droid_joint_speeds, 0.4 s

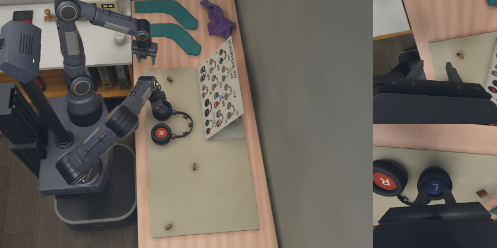R joints -33 51 19 94 -49 52 71, 414 117 70, 22 3 -98, -15 99 0, 38. L joints 25 5 13 113 -24 60 -105, 359 332 142, 0 0 -100, 97 -26 0, 58. Torso joints 458. Base. Camera 441 -787 1706, 4 44 -90, 100 -8 1

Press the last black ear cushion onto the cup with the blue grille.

[0.01, -0.08, 0.02, 0.06, 0.01, -0.03, 0.01, 0.58, 0.00, 0.00, 0.00, 0.01, 0.00, -0.01, 0.00, 0.48, 0.002, 0.000, 0.000, 0.000]
